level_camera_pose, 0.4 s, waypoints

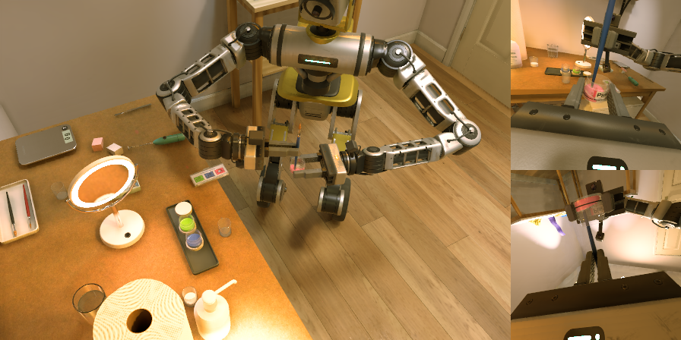R 95 766 753, 100 3 -5, 5 0 100, 7. L 108 840 760, -99 0 -12, -12 0 99, 40. Base. Camera 1706, 0 75 67, 100 0 0
R524692438600503495505500600007 L527710440401500488488500599040 B500500500

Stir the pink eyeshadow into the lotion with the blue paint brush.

R528692441600503495505500600000 L527710440401500488488500599030
